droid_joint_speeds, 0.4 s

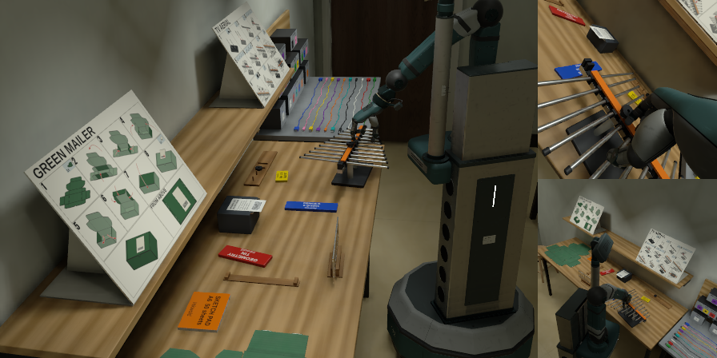R joints -81 -11 143 10 0, 107 372 162, 0 0 -100, 16 99 0, 30, tips 15 15 125, 14 77 125, 6 43 74. Torso joints 518. Base. Camera -1792 969 1025, 88 -11 -45, -16 -98 -7

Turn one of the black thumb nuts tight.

[-0.09, 0.13, -0.12, -0.01, -0.02, 0.69, 0.000, 0.000, 0.000, 0.003, 0.001, 0.000, 0.000, 0.000, 0.000, 0.000, 0.000, 0.000, 0.002]
